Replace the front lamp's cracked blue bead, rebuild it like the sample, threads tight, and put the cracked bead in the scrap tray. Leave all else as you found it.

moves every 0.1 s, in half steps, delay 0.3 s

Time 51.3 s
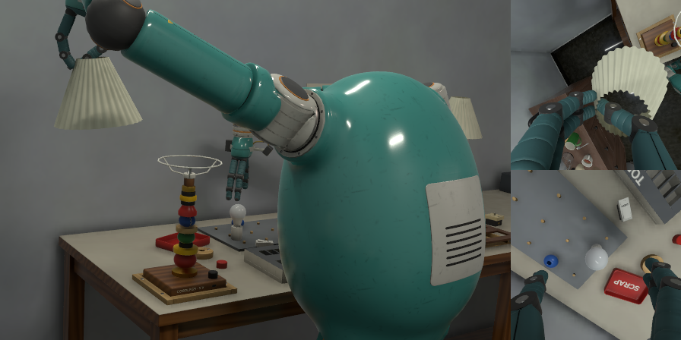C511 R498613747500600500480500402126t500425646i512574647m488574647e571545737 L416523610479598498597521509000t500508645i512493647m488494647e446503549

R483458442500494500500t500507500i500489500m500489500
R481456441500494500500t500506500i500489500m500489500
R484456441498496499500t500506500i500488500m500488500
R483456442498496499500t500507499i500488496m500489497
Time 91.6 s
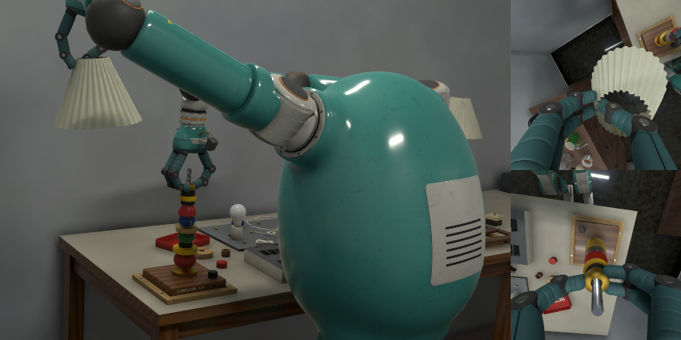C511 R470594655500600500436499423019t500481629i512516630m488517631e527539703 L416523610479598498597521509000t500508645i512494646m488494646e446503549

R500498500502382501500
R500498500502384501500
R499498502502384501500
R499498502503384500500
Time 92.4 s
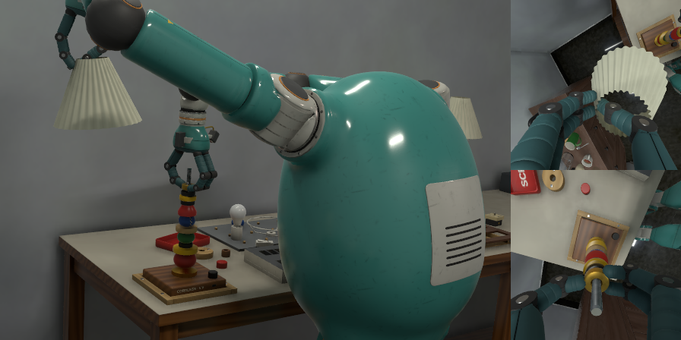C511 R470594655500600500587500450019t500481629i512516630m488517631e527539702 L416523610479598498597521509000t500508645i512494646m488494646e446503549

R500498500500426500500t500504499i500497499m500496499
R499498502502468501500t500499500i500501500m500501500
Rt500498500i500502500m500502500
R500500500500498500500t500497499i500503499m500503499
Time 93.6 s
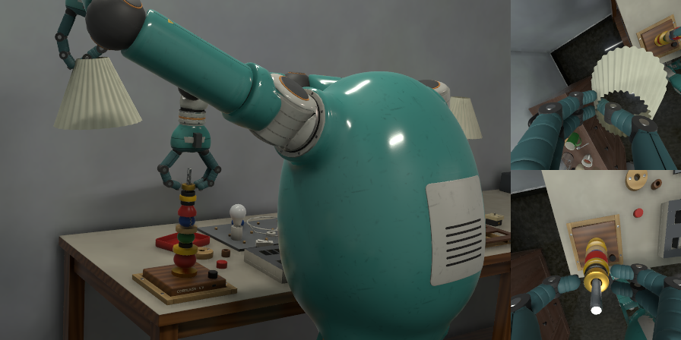C511 R469594655500600500589500546036t500473629i512526631m488526631e527539702 L416523610479598498597521509000t500508645i512494646m488494646e446502549

R500500500500608500500
R502500501497612500500
R502500501497614500500e502498504
R502500501500614500500
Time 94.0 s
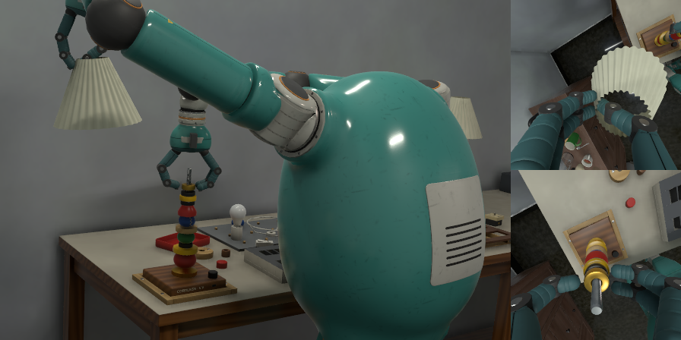C511 R469594655500600500599500513036t500473629i512526630m488526631e527538702 L416523610479598498597521509000t500508645i512494646m488494646e446502549

R500500500500612500500
R501500498498612499500
R501500498498614499500e500498500
R501500498500614500500
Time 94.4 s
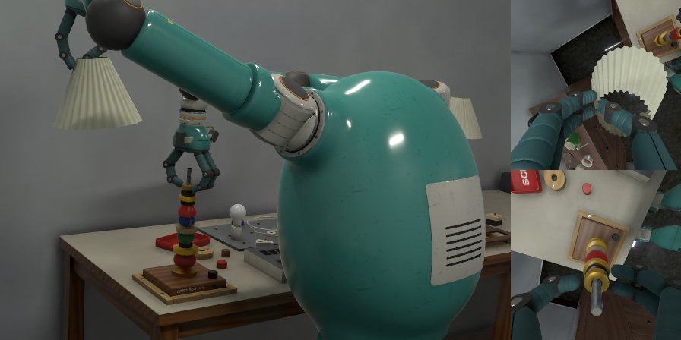C511 R470594655500600500575500434036t500473629i512526630m488526631e527539702 L417523610479598498597521509000t500508645i512494646m488494646e446502549

R500500500500614500500
R501500498499614502500
R501500498499614502500e502498501
R500500500498612499500
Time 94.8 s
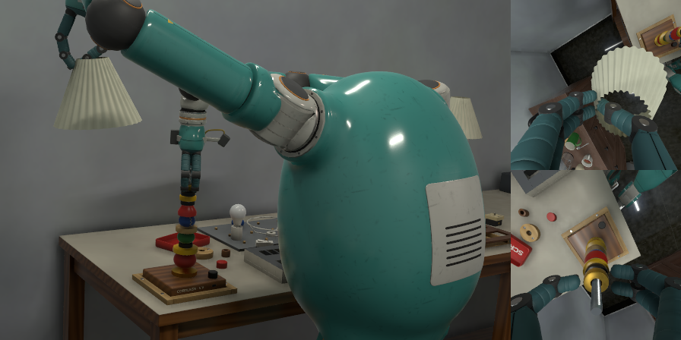C511 R470594655500600500501500400036t500473629i512526630m488526631e527539702 L416523610479598498597521509000t500508645i512494646m488494646e446502549

R500500500498612499500
R501500498497614500500
R498500499499614502500e499498502
R498500499500614500500
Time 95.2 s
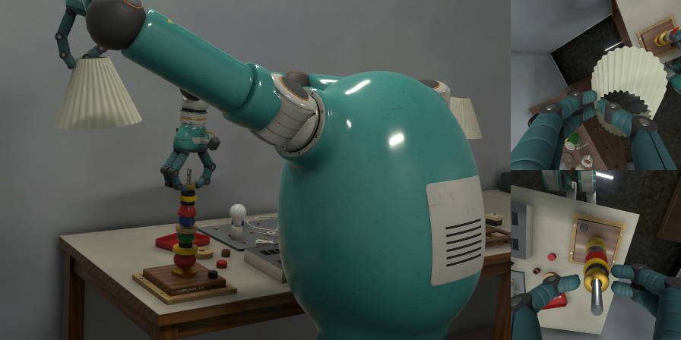C511 R470594655500600500426500433036t500473629i512526630m488526631e527539702 L417523610479598498597521509000t500508645i512494646m488494646e446502548

R500500500498614499500
R500498500498612499500
R500500500500614500500e501498498
R498500499500614500500t500505500i500496500m500496500
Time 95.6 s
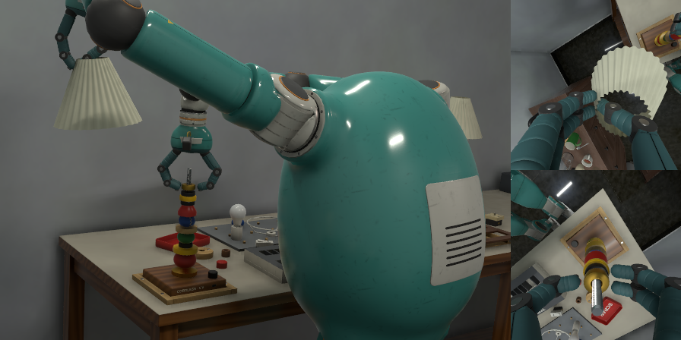C511 R470594655500600500401500511036t500473629i512526630m488526631e527539702 L416524610479598498597521509000t500508645i512494646m488494646e446503549

R497500500499612502500t500506500i500495500m500495500
R499502502499608502500m500495500
R500500500500586500500i500495500m500495500e499496502
R500500500498558499500t500502500i500495500m500495500
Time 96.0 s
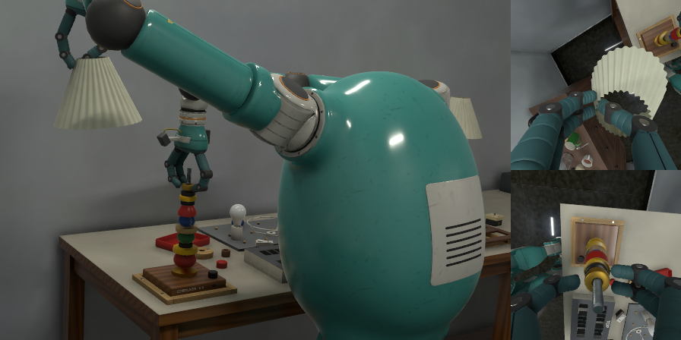C511 R470594654500600500442500582035t500473629i512525630m488526631e527539702 L417523610479598498597521509000t500508645i512494646m488494646e446502549

R500500500500530500500i500495500m500495500
R500498500500510500500t500498500i500501500m500499500
Rt500504498i500497498m500496498
Rt500510494i500492495m500492495
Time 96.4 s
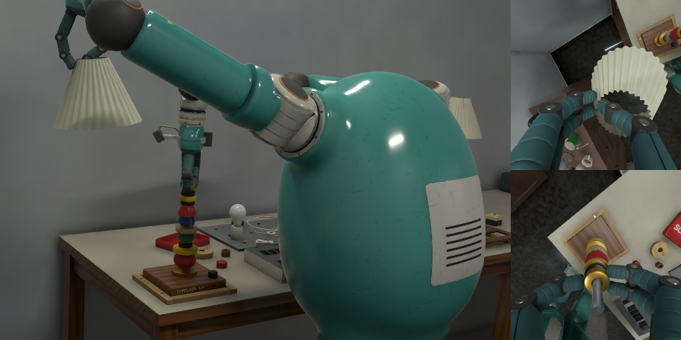C511 R470594655500600500502500600024t500478629i512519630m488520631e527539702 L416524610479598498597521509000t500508645i512494646m488494646e446503549

R500500500500492500500t500514492i500488494m500488493
R500500500500452500500t500511494i500490496m500490495
R501498498502408501500t500509496i500491497m500491497
R501498498502388501500i500492497
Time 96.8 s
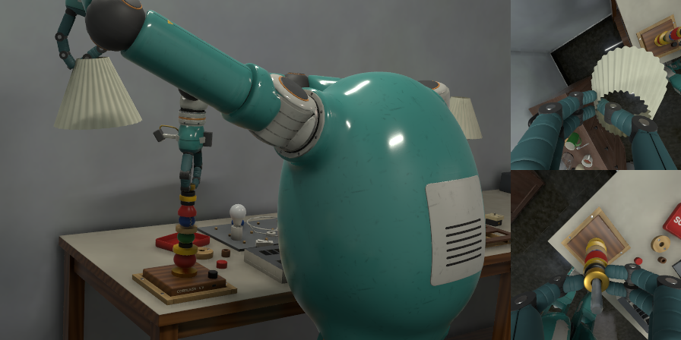C511 R470594655500600500507500600021t500479629i512518630m488518630e527539702 L416523610479598498597521509000t500508645i512494646m488494646e446503549

R501498498500384500500e501494498
R501498498501384498500t500511495i500490496m500490495
R501498498503382500500t500510495i500491496
R501500498500384500500t500511494i500490495
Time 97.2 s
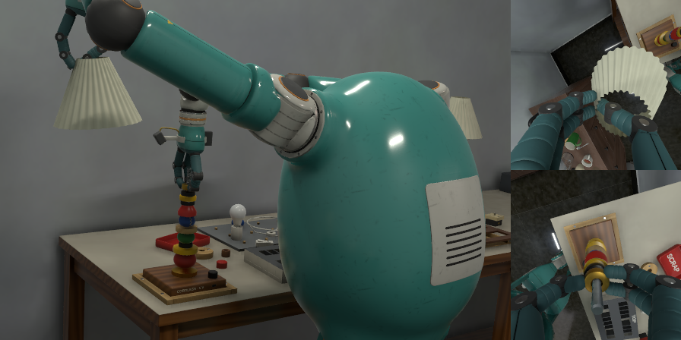C511 R470594655500600500453500588020t500480628i512517630m488517630e527540702 L417523610479598498597521509000t500508645i512494646m488494646e446503549

R501498498500384500500t500513493i500489494m500488494
R501498498500382500500i500488494e500494503
R500498500502382501500 Li500504499m500506498
R500498500503384500500
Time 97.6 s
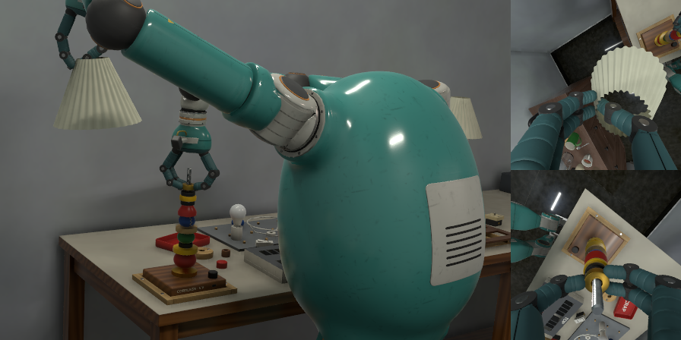C511 R470594655500600500402500521019t500480628i512517630m488517630e527539702 L416523610479598498597521509000t500508645i512494646m488494646e446502549

R502498501503384500500
R500498500500384500500t500512494i500490495m500489495
R500498500500382500500i500489495e500494500
R500498500503382500500t500513493i500489494m500488494
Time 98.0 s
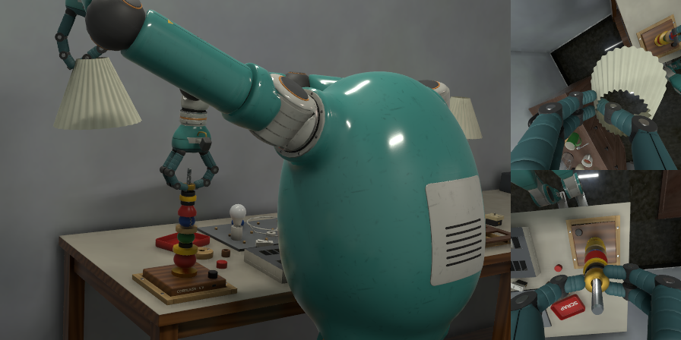C511 R470594655500600500421500439019t500480628i512517630m488517630e527539702 L416523610479598498597521509000t500508645i512493647m488494647e446503549

R500498500503384500500
R500498500500384500500
R500498500500382500500
R500498500502382501500t500512494i500490495m500489495e500494500
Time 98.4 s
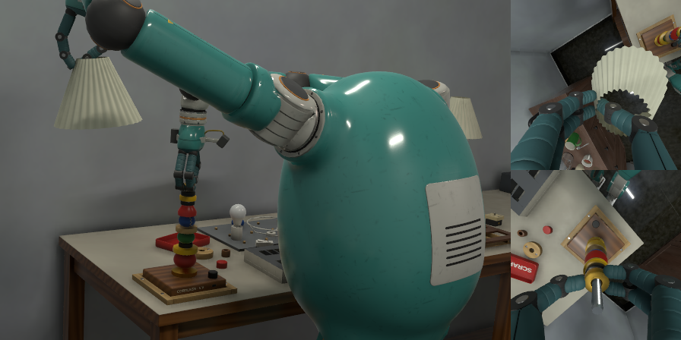C511 R470594655500600500496500400019t500480629i512517630m488517630e527539702 L416523610479598498597521509000t500508645i512493647m488494647e446502549

R500498500502384501500t500513493i500488494m500488494
R500498500502384501500
R500498500502382501500t500512494i500490495m500489495
R500496500502384501500t500513493i500489494m500488494
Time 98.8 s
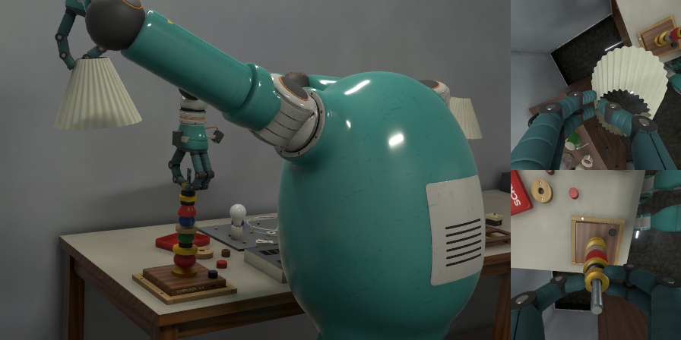C511 R470594655500600500574500433019t500480629i512517630m488517630e527539702 L416523610479598498597521509000t500508645i512493647m488494647e446503549

R500496500501392498500e498492499
R500498500501432498500
R499498502500474500500 Li500506498
Rt500512494i500490495m500489494
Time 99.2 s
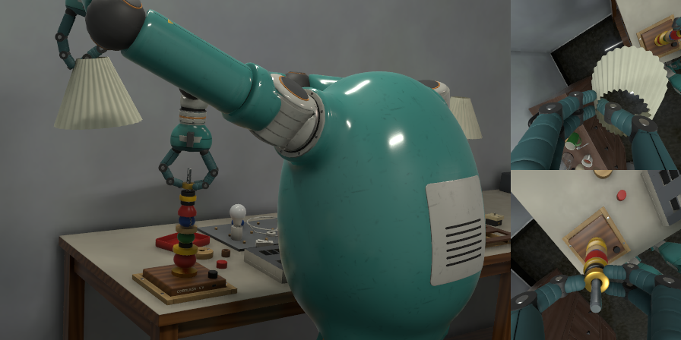C511 R470593655500600500599500513019t500480629i512517630m488517630e527539702 L417523610479598498597521509000t500508645i512493647m488494647e446502549

Rt500509496i500492496m500492496
R500498500
R500486500
R500470500
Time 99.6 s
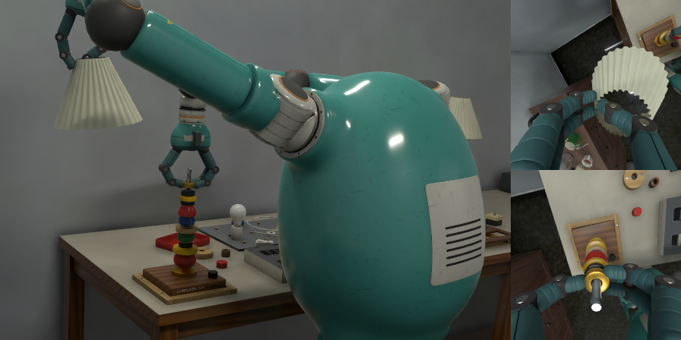C511 R469593655500600500590500543019t500480629i512517630m488517630e527538702 L416523610479598498597521509000t500508645i512493647m488494647e446503549

R500450500
R503436500500502500500t500510495m500491495
R512432504500506500500t500511494i500490495m500490494
R526440512500514500500t500513493i500489495m500489494
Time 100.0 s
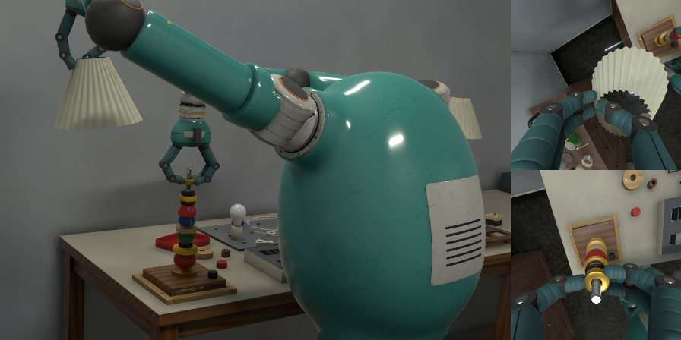C511 R469591655500600500591500543020t500480629i512517630m488517631e527536702 L416523610479598498597521509000t500508645i512494647m488494647e446503549

R552466524500526500500t500514493i500489494m500488494
R572494534500536500500e545496561
R571524532500540500500e546510559
R554542525500540500500e537522545
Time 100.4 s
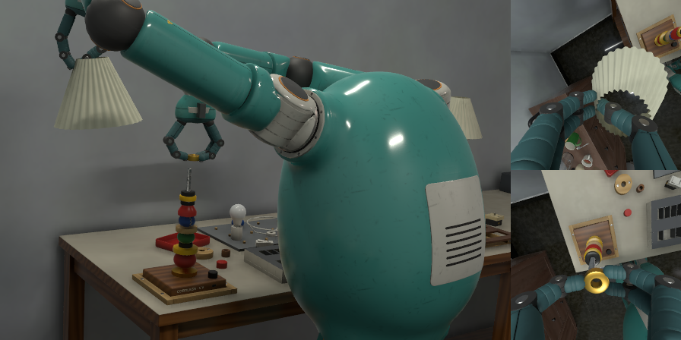C511 R472576656500600500593500538019t500480629i512516630m488517630e528529704 L416523610479598498597521509000t500508645i512494647m488494647e446503549

R535552516500542497500e525528531
R523558509498544499500e516530519
R522576511498548499500
R526592512498552499500
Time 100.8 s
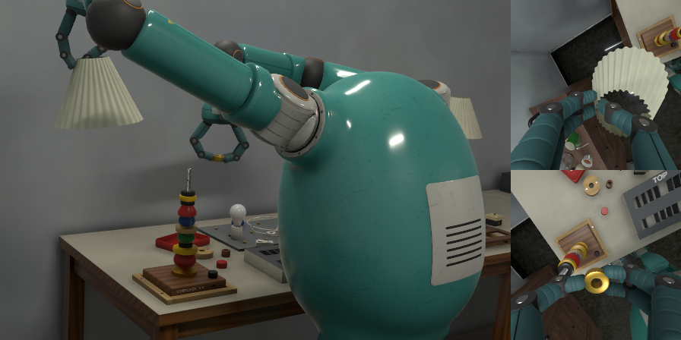C511 R486580663499600500599501510019t500480629i512517630m488517630e538531716 L417523610479598498597521509000t500508645i512494647m488494647e446503549

R529604514500556500500
R531606515500556500500
R531606515500556500500
R529602514500556500500
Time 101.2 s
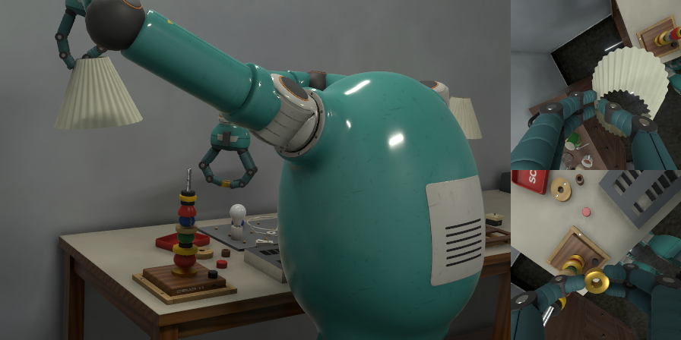C511 R492596665500600500597500474019t500480629i512517630m488517630e542540720 L416523610479598498597521509000t500508645i512494647m488494647e446503549

R524584511500552500500
R517564508500546500500
R512552507500536500500
R511552506500526500500
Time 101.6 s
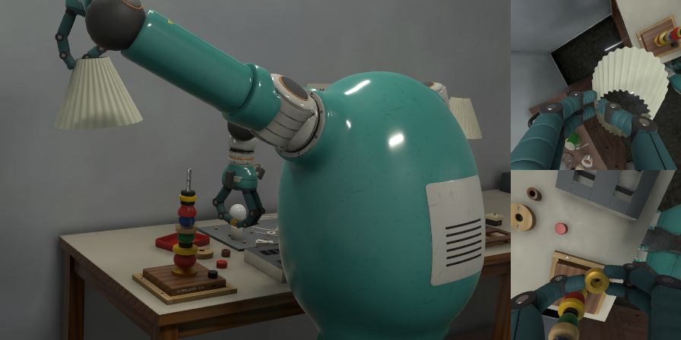C511 R498619668500600500578500437019t500480629i512517630m488517630e548555724 L416523610479598498597521509000t500508645i512494647m488494647e446503549

R511564506499514502500
R509574504
R506568502500500500500
R502550501
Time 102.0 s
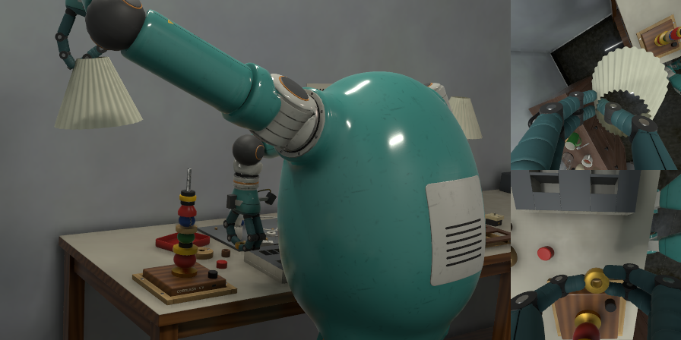C511 R502632670500600500557500418019t500480629i512517630m488517630e551563724 L416523610479598498597521509000t500508645i512494647m488494647e446503549

R500532500500500500500
R500520500
R500516500
R500514500t500510495i500491496m500491496
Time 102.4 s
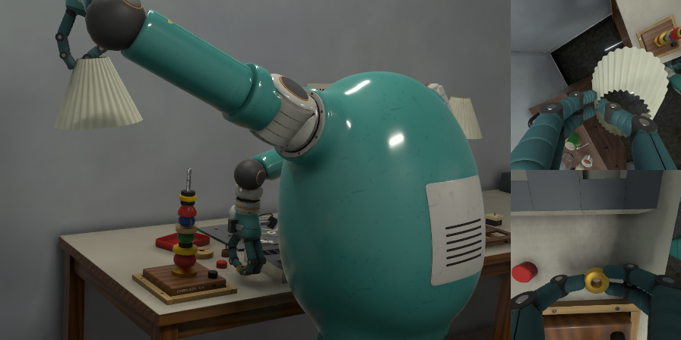C511 R503646670500600500555500417019t500480629i512517630m488517630e554571722 L416523610479598498597521509000t500508645i512494647m488494647e446503549

R500508500t500504499i500497499m500497499
R500502500t500499500i500501500m500501500
R500502500t500498500i500502500m500502500
Rt500497500i500503500m500503500
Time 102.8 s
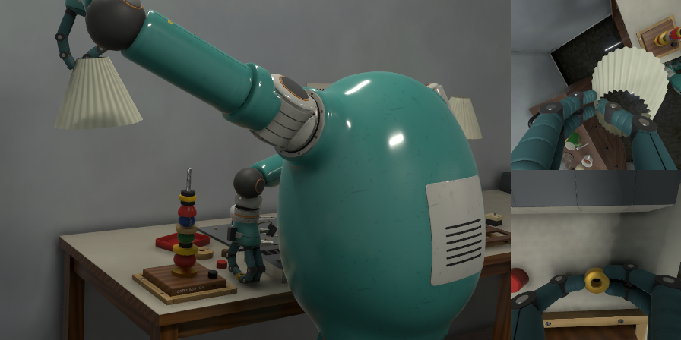C511 R503650670500600500555500417019t500480629i512517630m488517630e554573721 L417523610479598498597521509000t500508645i512494647m488494647e446503549

Rt500496500i500504500m500504500
Rt500494500i500508500m500507500
Rt500494501i500508501m500508501
Ri500508501m500507501
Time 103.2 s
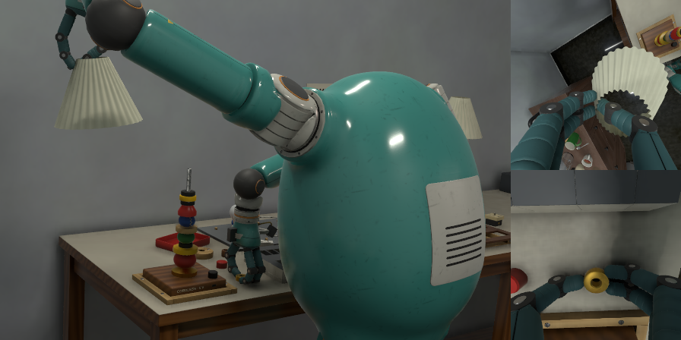C511 R503650670500600500555500417023t500478629i512518630m488519630e554574721 L417523610479598498597521509000t500508645i512494647m488494647e446503549

Rt500497501m500505501
Rm500504501
Ri500503501
Ri500502502m500502501
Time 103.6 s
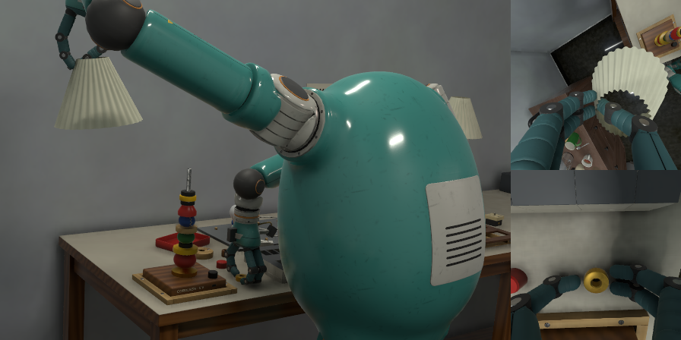C511 R503650670500600500555500417035t500473629i512525630m488525630e554574721 L417523610479598498597521509000t500508645i512494647m488494647e446503549

Rt500503500i500500501m500500501
Rt500508498i500496499m500496499
R500500500t500511497i500494498m500494498
R500484500t500506498i500496499m500496499
R500462500t500497501i500502501m500502501
R502442501t500491502i500506502m500506502
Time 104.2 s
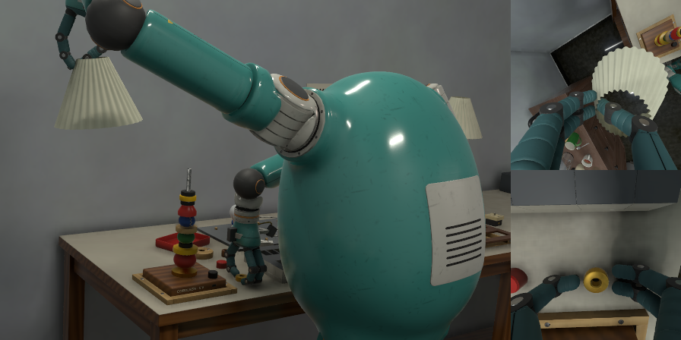C511 R503650670500600500555500417035t500474629i512526630m488526630e554574721 L417523610479598498597521509000t500508645i512494647m488494647e446503549

R503432500t500491502
R500438500
R500456500 Li500506497
R500478500
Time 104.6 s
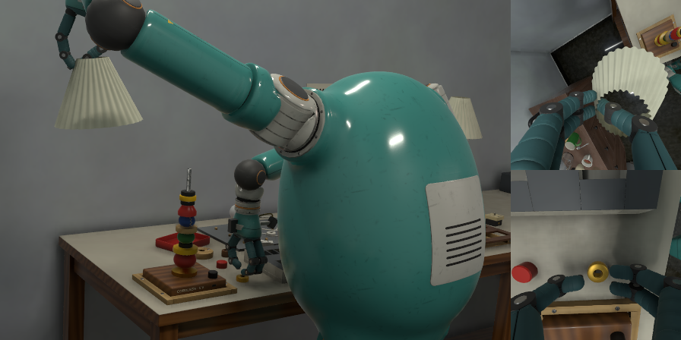C511 R503643670500600500555500417032t500476629i512525630m488525630e554570723 L417523610479598498597521509000t500508645i512494647m488494647e446503549

R500494500
hold
hold
Rt500498502i500502502m500502502
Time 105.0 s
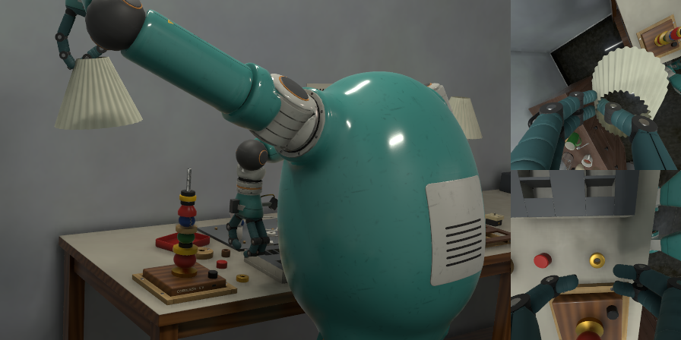C511 R503633670500600500555500417041t500470629i512528631m488528631e553565725 L416523610479598498597521509000t500508645i512494647m488494647e446503549

R500500500t500490510i500512510m500512510
Rt500474516i500528516m500528516
Rt500461514i500534514m500534514
Rt500469507i500529507m500529507
Rt500480500
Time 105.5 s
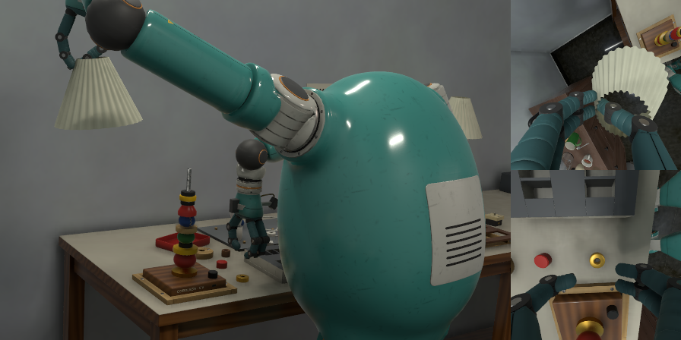C511 R503633670500600500555500417053t500464635i512535637m488535637e553564725 L417523610479598498597521509000t500508645i512494647m488494647e446503549

Rt500491499i500511499m500511499
hold
hold
hold
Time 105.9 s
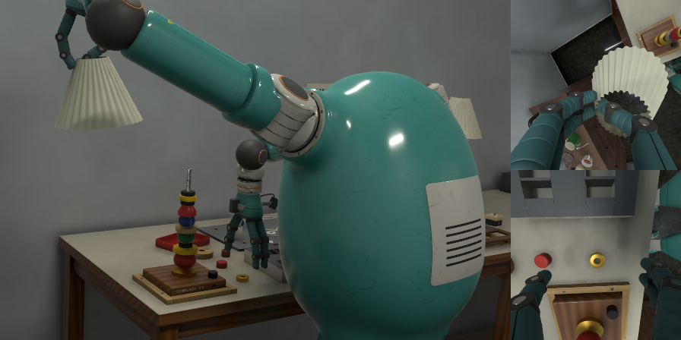C511 R503633670500600500555500417124t500428646i512569647m488569648e553564725 L417523610479598498597521509000t500508645i512494647m488494647e446503549

R491482498500498500500t500509500i500491500m500491500
R484464495500496500500t500512500i500488500m500488500
R476450495500496500500i500488500m500489500
R476446495500496500500t500508499i500489499m500490499
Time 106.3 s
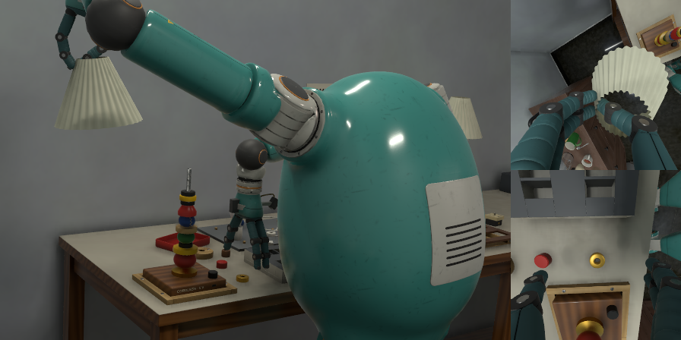C511 R503633670500600500556500417126t500425646i512574646m488574647e553564725 L417523610479598498597521509000t500508645i512494647m488494647e446503549

R475444494500494500500t500507500i500489500m500489500
R475444494500494500500t500506500i500488500m500489500
R474442495500494500500t500506500i500488500m500488500
R474444495500494500500t500507499i500488500m500488500
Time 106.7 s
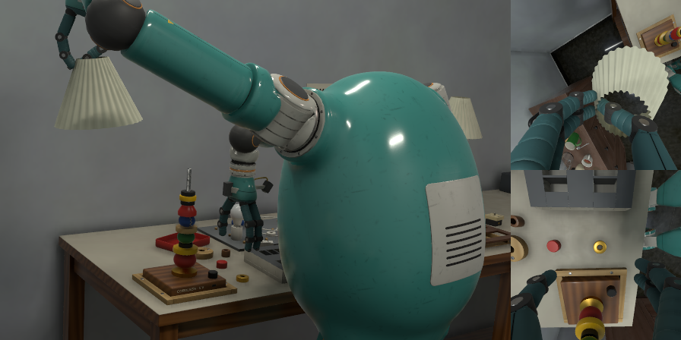C511 R498622669500600500558500419103t500438646i512558647m488559647e549559724 L416523610479598498597521509000t500508645i512494647m488494647e446503549

R475444494500494500500t500507499i500488500m500488500e478458489
R475442494500494500500t500508500i500488500m500488500
R475442494500494500500t500509500i500488500m500488500
R474444495500494500500t500509500i500488500m500488500
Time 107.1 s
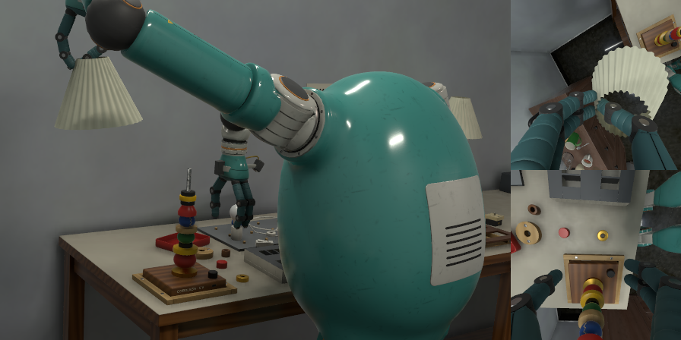C511 R493611668500600500562500421084t500445646i512546647m488547647e545552722 L416523610479598498597521509000t500508645i512494647m488494647e446503549

R474444495500494500500t500509500i500494500m500489500
R475444494500494500500t500510500i500495500m500495500
R471448489500494500500t500512500i500496500m500496500
R465454484500494500500t500512500
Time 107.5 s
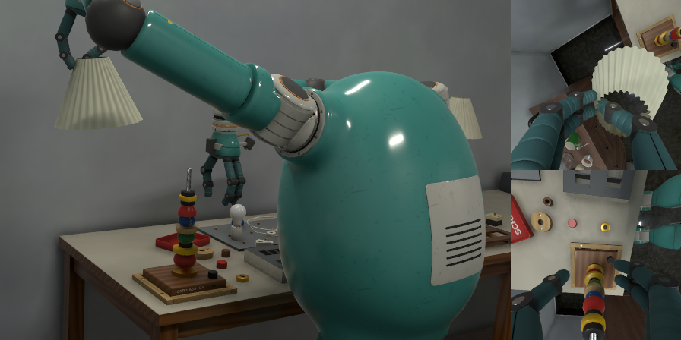C511 R487599667500600500565500424060t500455646i512532647m488533647e541543719 L417523610479598498597521509000t500508645i512494647m488494647e446503549

R459472475t500502499m500496499
R456490465t500504499i500495499m500495499
R457502461t500501500i500499500m500499500
R460512463t500506500i500497500m500498500
